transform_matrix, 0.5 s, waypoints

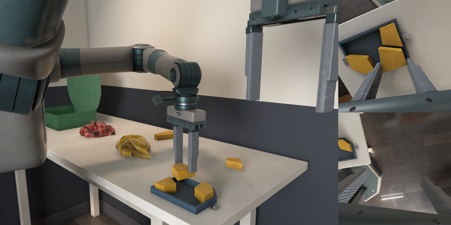R 470 -404 1104, 0 0 -100, 0 -100 0, 128. L 493 -51 868, 0 0 -100, -9 100 0, 58. Base. Camera 101 -718 1164, 45 88 -18, 89 -46 -1
right matrix: 1.000 0.000 -0.002 0.470 0.000 -1.000 0.001 -0.404 -0.002 -0.001 -1.000 1.104; gripper: 0.128
left matrix: -0.996 -0.090 -0.002 0.493 -0.090 0.996 -0.002 -0.051 0.002 -0.002 -1.000 0.868; gripper: 0.058
base: 0.000 0.000 0.000

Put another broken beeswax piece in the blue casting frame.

right matrix: 1.000 0.000 -0.001 0.470 0.000 -1.000 0.001 -0.404 -0.001 -0.001 -1.000 1.104
left matrix: -0.996 -0.091 -0.002 0.493 -0.091 0.996 -0.003 -0.049 0.002 -0.003 -1.000 0.867; gripper: 0.052
